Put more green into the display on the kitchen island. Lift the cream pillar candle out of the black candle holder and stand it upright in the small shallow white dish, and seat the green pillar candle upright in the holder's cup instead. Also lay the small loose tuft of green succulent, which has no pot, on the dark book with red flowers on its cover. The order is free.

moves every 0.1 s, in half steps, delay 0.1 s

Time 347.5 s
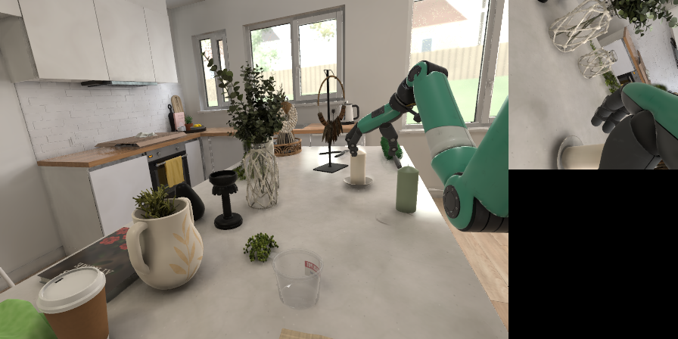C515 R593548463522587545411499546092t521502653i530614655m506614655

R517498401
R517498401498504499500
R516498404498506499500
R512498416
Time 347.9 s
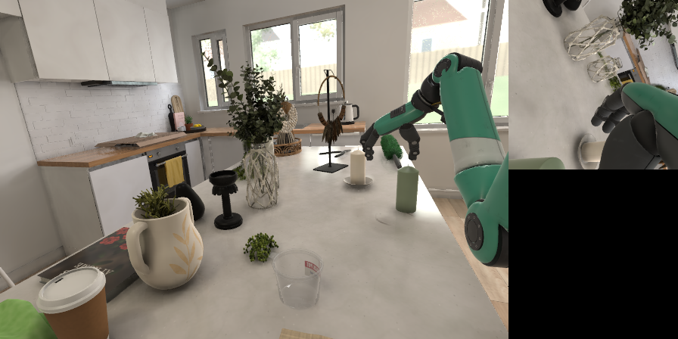C515 R597547442524586545413499550092t521502653i530614655m506614655

R512500430496504499500
R510500449
R507500466
R503500484
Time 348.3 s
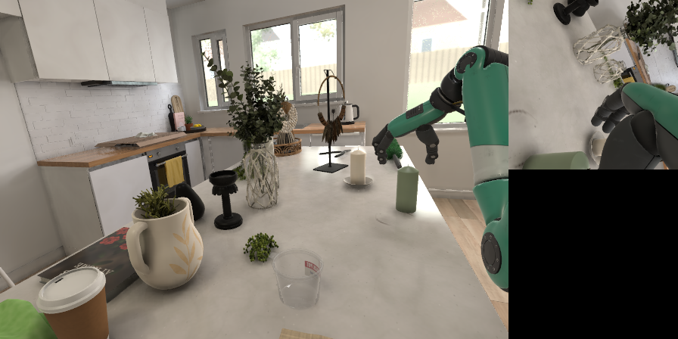C515 R599546428526586543414500551092t521502653i530614655m506614655

R500500494
hold
R500500500
R501502503t500504500i500498500m500497500
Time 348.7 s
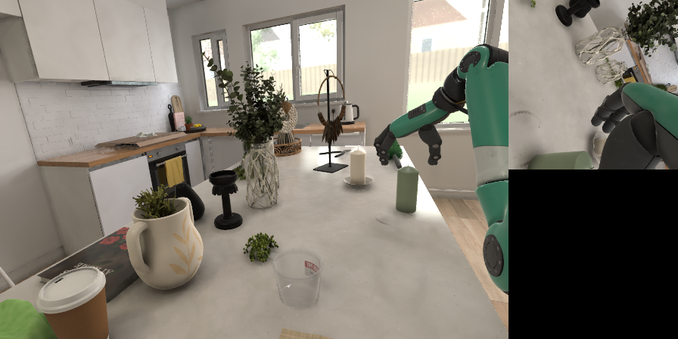C515 R599546427526587543414500552092t521502653i530614655m506614655

R504514506t500506500i500495500m500495500
R507528511
R510544516t500505500i500495500m500495500
R514554521t500505500i500495500m500495500
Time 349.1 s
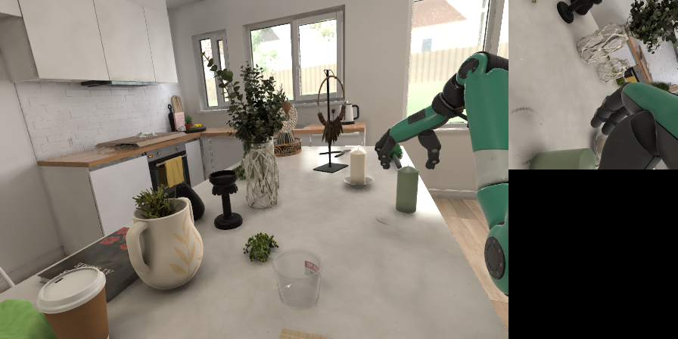C515 R601551429526587543414500552082t521507653i530610655m506610655

R515560524i500495500m500495500
R514558521502502501500t500504500i500495500m500495500
R512546516t500504500i500495500m500495500
R507530511t500504500i500495500m500495500
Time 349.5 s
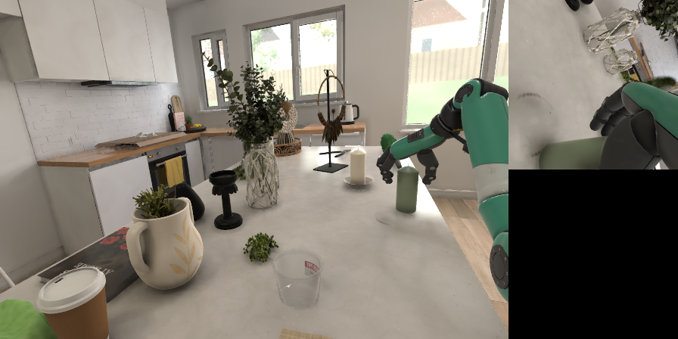C515 R604564433526587542415500552072t521512653i530604655m506604655

R502514507t500504500i500495500m500495500
R501504503t500504500i500495500m500495500
Rt500504500i500495500m500494500
Rt500504500i500495500m500494500
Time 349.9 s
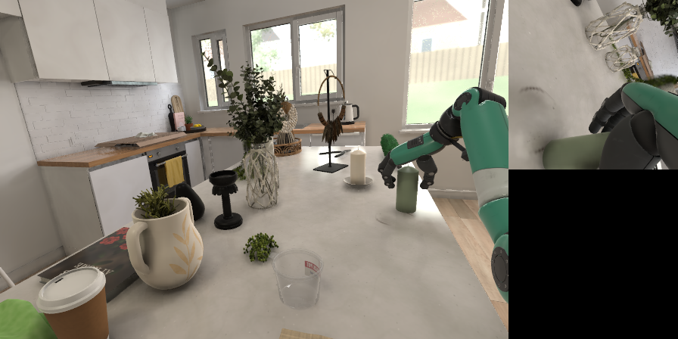C515 R605566435526587543415500552059t521517653i530597655m506597655

Rt500504500i500495500m500494500
Rt500504500i500495500m500494500
Rt500504500i500495500m500494500
Rt500504500i500495500m500499500
